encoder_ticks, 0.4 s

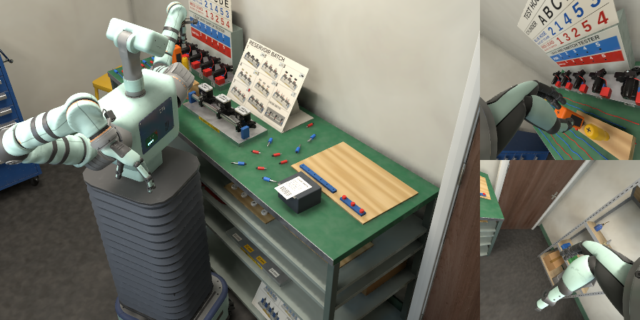R joints 44 126 -10 98 150 -95 42, 353 -432 505, 0 0 -100, 100 0 0, 81, tips 13 -10 103, 18 89 104, 3 90 105. L joints -49 38 114 85 70 -125 67, -288 720 281, 0 3 -100, 58 -81 -3, 27, tips 13 -20 104, 20 -60 105, 5 -60 105. Torso joints 309. Base. Camera 1057 -1141 1284, -40 69 -60, 88 47 -4
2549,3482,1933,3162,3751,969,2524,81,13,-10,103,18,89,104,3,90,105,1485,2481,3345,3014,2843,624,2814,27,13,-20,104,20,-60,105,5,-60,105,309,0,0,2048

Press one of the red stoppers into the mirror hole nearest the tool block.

2550,3481,1931,3163,3751,970,2524,81,13,-10,103,18,89,104,3,90,105,1536,2446,3312,3219,3060,472,2883,11,13,-25,104,20,-55,105,5,-56,105,310,0,0,2048
